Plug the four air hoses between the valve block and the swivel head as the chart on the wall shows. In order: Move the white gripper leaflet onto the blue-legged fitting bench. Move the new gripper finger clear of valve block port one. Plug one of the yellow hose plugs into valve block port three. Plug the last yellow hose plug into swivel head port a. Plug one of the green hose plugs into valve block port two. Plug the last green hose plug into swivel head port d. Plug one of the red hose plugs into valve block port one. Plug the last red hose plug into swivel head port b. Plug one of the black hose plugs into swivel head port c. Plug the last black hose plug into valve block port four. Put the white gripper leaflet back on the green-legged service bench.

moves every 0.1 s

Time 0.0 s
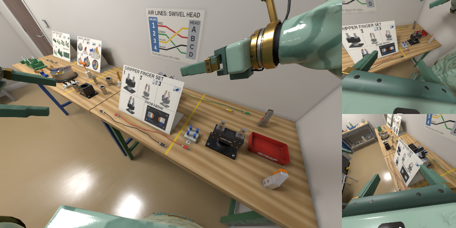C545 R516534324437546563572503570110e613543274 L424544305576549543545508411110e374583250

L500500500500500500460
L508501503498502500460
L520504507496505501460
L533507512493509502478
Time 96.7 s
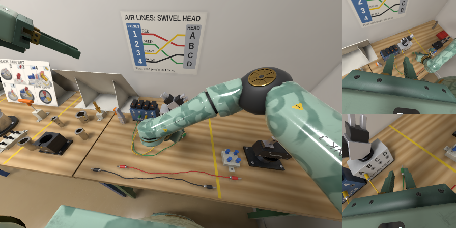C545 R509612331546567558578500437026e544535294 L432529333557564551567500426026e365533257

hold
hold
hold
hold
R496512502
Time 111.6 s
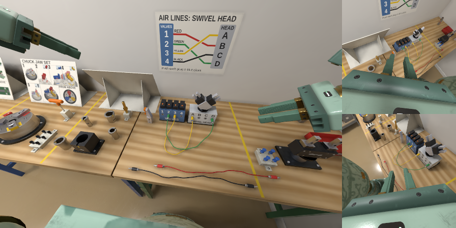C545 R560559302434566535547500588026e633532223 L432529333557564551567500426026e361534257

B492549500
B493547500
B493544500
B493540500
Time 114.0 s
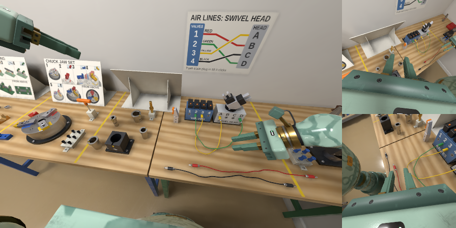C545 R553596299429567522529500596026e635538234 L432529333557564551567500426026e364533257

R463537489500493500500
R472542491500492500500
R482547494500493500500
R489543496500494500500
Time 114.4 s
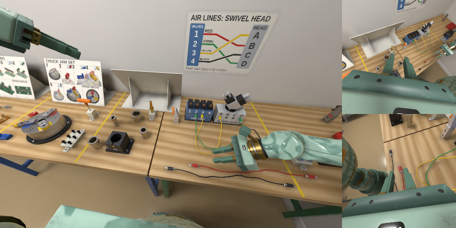C545 R540615296427567513518500598026e630544249 L432529333557564551567500426026e364533257

R493534498500496500500
R496520499500498500500
R499509499
R500503500501499499500
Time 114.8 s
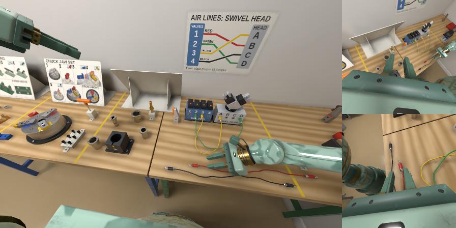C545 R538625295426567510514500599026e628550253 L432529333557564551567500426026e364533257

R500501500
R500500500500500500500
hold
hold
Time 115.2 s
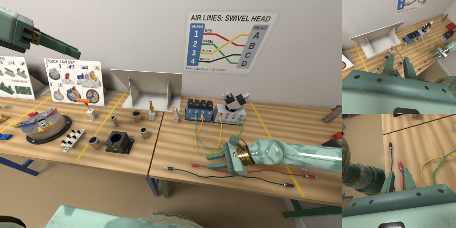C545 R538626295426567510513500599026e628550253 L432529333557564551567500426026e364533257

hold
R490506502500499500500e492501514
R480514504500498500500
R476517505500497500500
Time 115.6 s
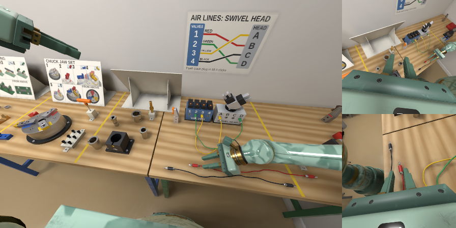C545 R534628296426567509512500599026e625551259 L432529333557564551567500426026e364533257

R478517505500497500500
R485518503
R493518501
R498514500
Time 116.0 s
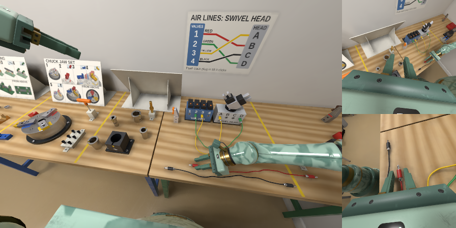C545 R527637298426567506509500600026e619557265 L432529333557564551567500426026e364533257

R500510500500500500492
R500506500
R500505499
hold
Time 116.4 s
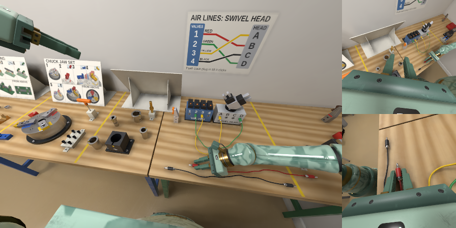C545 R527639298426567506509500600017e618560265 L432529333557564551567500426026e364533257

hold
R500502499500500499482
hold
R500502499
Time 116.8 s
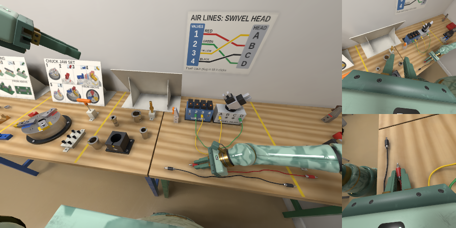C545 R527639298426567507509499600012e618560265 L432529333557564551567500426026e364533257

hold
hold
hold
R500491499
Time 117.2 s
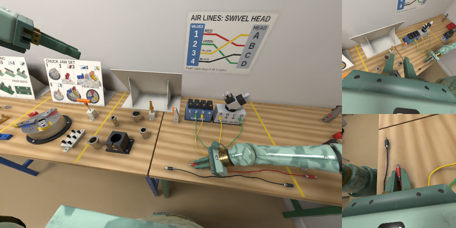C545 R527639298426567507509500600012e618560265 L432529333557564551567500426026e364533257

R500478499
R500465500
R500459499500501500500
R500457501500506500500
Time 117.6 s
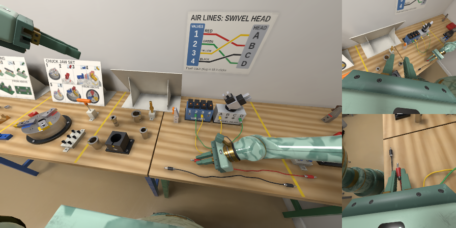C545 R527624298426567508511499599012e621549265 L432529333557564551567500426026e364533257

R499459504499511500500e502457500
R497465510499513500500e491455508
R494471515500512500500e491464508
R492472519500511500500e498491500
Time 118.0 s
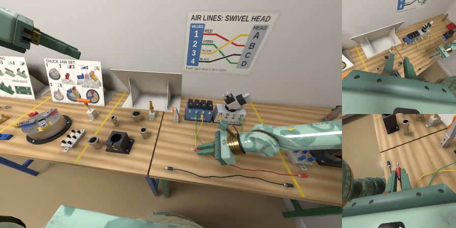C545 R526610303429567521528499596012e619532267 L432529333557564551567500426026e365533257

R491468525500514500500e505507495
R491462531500518501500
R489458535500519501500
R488458536500519500500
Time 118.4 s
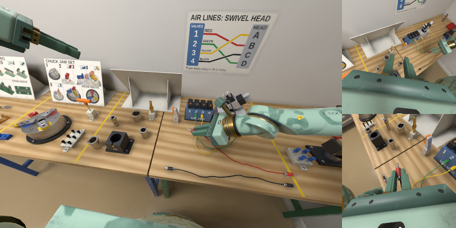C545 R521593316436567537551500586012e619533267 L432529333557564551567500426026e364533257

R488458536501519500500e484485515
R489458535501519500500
R490458534501519500500
R490459533500519500500
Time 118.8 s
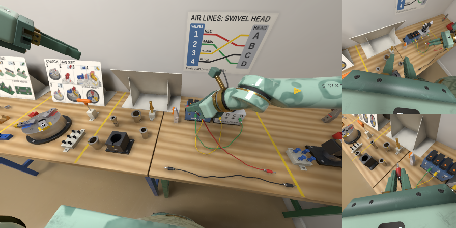C545 R516576331449567554573500569012e611526274 L432529333557564551567500426026e364533257

R491467531500519500500
R493478527500519500500e474481514
R497498520501519500500e475486513
R502518513501519500500e477498514
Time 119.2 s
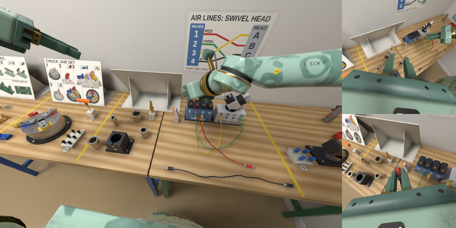C545 R514570342466567566589500546012e600518280 L432529333557564551567500426026e365533257

R506535507501519500500e482510515
R508546502500519500500
R509551500500519499500
R509553499500519499500e477525517
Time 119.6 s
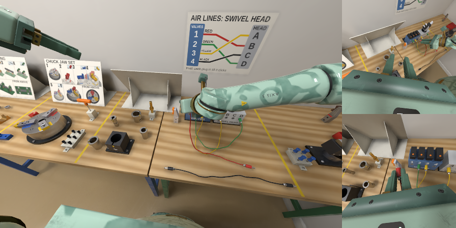C545 R517589343486567573598500519012e592525287 L432529333557564551567500426026e364533257

R509553499499518500500e467513516
R509553498499518500500e456499515
R509549502499517499500e456501513
R509546506499516499500e463514511
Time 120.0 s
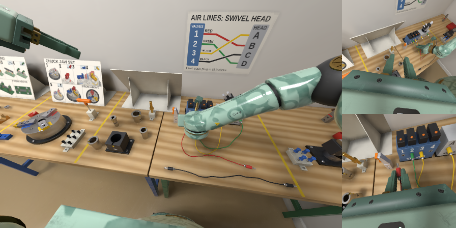C545 R520608344503567574600500496012e576528293 L432529333557564551567500426026e365533257

R508539516499510500500e480523507
R507531526e493526504
R505519525
R503508516500500500500
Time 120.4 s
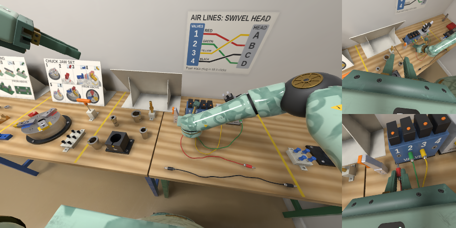C545 R523622354510568573599500487012e570538295 L432529333557564551567500426026e364533257

R501501508
R501500503
R501500501
hold
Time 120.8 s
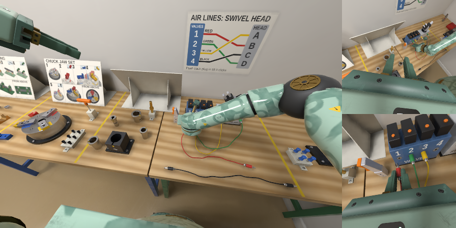C545 R523622356510567573599500487012e570539295 L432529333557564551567500426026e364533257

R500499500
hold
hold
hold
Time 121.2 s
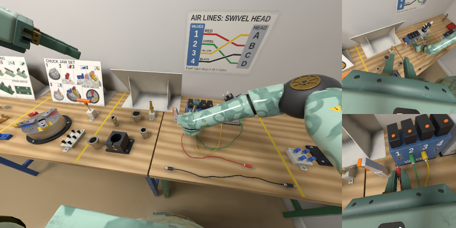C545 R523622356510567573599500487012e570539295 L432529333557564551567500426026e364533257

R504506505
R507511510500501500500
R506509509
R503504507
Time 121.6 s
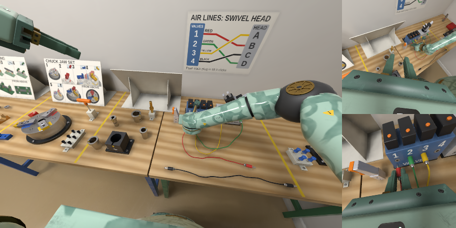C545 R526625359511568573599500486012e570542295 L432529333557564551567500426026e364533257

R501501505
R500500505
R501499505
R501499506
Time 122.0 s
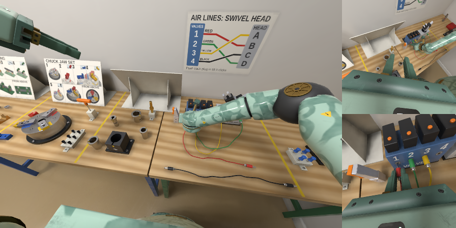C545 R526625362511568573599500486012e570543295 L432529333557564551567500426026e364533257

R501499507
R501499507
R500498505
hold
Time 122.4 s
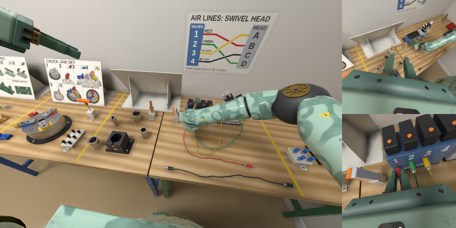C545 R526626363511568572599500485012e570544295 L432529333557564551567500426026e364533257

R500499504
hold
R500499504
R501499506500500496500
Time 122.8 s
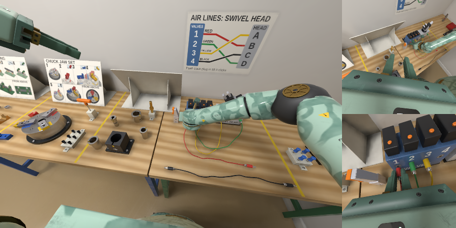C545 R526626364511568573599500486012e570544295 L432529333557564551567500426026e364533257

R501499509499500493500
R501500511499500492500
R502500514501499494500
R502499513502499502500
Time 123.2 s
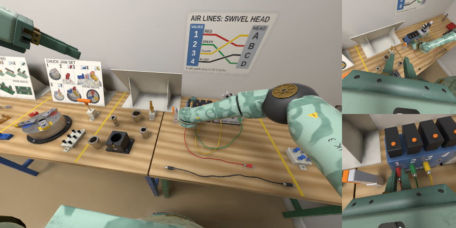C545 R526626366518569571598490485012e565544297 L432529333557564551567500426026e365533258

R502499511504499510500e513503499
R501498508503500509500
hold
hold
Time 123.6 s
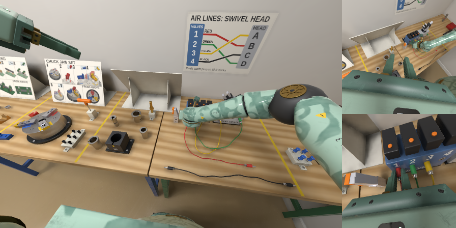C545 R527626367511569571599500486012e569545296 L432529333557564551567500426026e364533257

R500498505503500500500
R500498502
R500498500
R499498498
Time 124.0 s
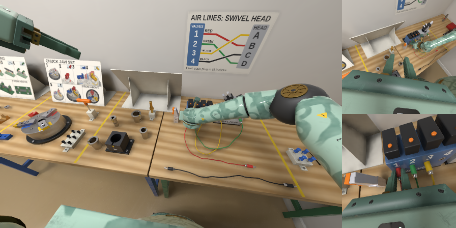C545 R527626366511568573599500486012e569544295 L432529333557564551567500426026e364533257

hold
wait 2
R499498499
R500498500500500500514
hold
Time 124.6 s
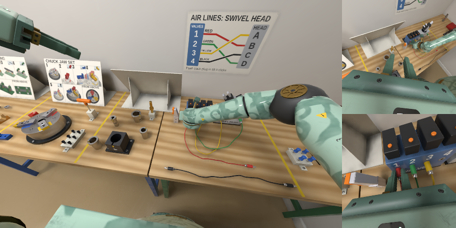C545 R527626366511568573599500486017e569544295 L432529333557564551567500426026e364533257

R500498500
hold
R500498499 L502501500
R499488492 L510510499500503500500
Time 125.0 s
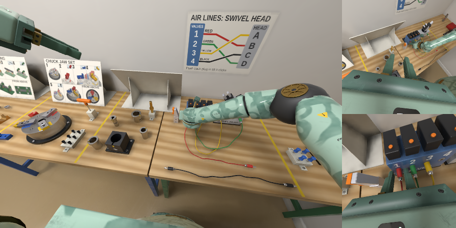C545 R526625366511568573599500485026e569544295 L432530333557564551566500425026e364533257

R499476484 L520521498500507500500
R502465477500499500500 L529531498500511500500
R506458473500498500500 L536537498500513500500
R516456475500495500500e530459487 L539540497500513500500
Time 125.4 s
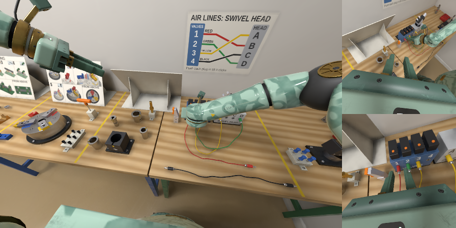C545 R528609356508567573599500488026e575532294 L445544333564565541554500416026e365534260

R525457478500492500500e539460480 L539541497500513500500
R530458479500491500500e544464474 L539541497500514500500
R531458479500491500500e545469469 L539540497500514500500
R531459480500490500500e546472463 L538540498500513500500
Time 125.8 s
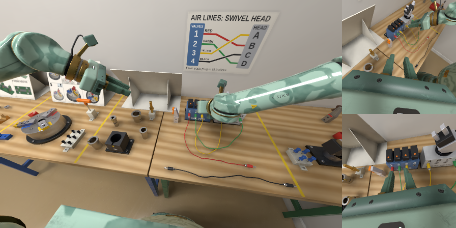C545 R538593348500567574600501500026e593516283 L460559332570565529538500408026e369535269

R531459480501490500500e548480458 L538541498500513500500
R531459480501491500500e550491454 L538541498500514500500
R531458480500491500500e548500451 L538541498500514500500
R531458480500491500500e543502448 L538541498500513500500
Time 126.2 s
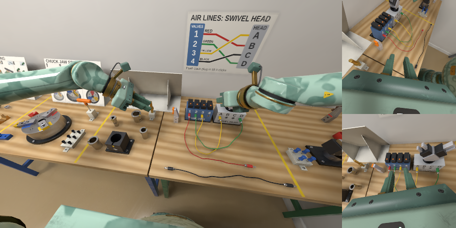C545 R553574338488566574599501516026e614511264 L478580332574566512517500401026e377538282

R531458479500490500500e538506446 L537540498500513500500
R530458479500490500500e533513448 L537540497500513500500
R531458480501491500500e528517450 L537541498500513500500
R531458480501491500500 L538541498501513500500
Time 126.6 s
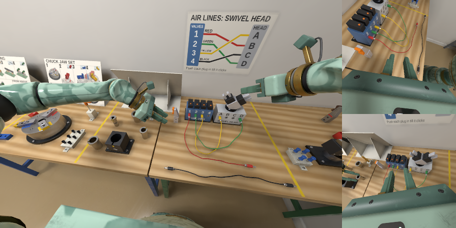C545 R566556330478565573596500529026e628516242 L494597332575566497497499400026e390546296

R531459480500490500500 L536540498501513500500
R531460479500490500500 L531534499500511500500
R532461478500490500500 L524526499500508500500
R535464476500490500500 L514516500501505500500
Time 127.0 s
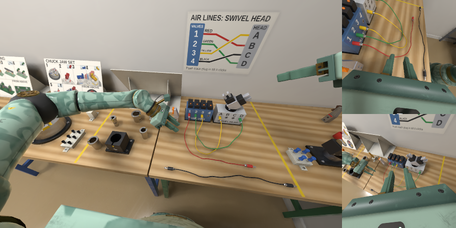C545 R579539321467565569590500543026e634523226 L506611331573566486482499402026e405555303

R536468475500491500500 L507507500
R532474477500492500500 L502502500
R525481482500493500500 L500500500500500501500
R516489489
